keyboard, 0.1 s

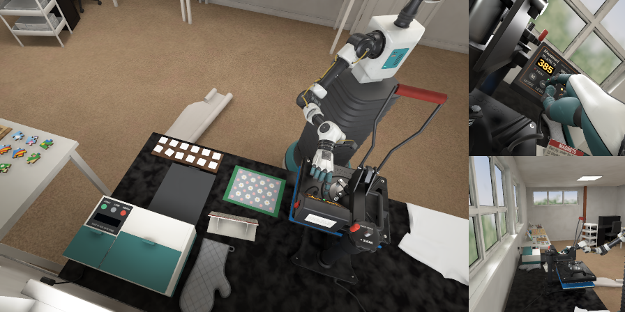R 374 843 443, -17 82 -55, -24 -58 -78, 0, tips 33 78 95, 29 110 121, 6 40 64, -10 37 59, -22 38 54. Base. Camera 1124, 4 83 56, 100 -4 0

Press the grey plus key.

> a4 f2
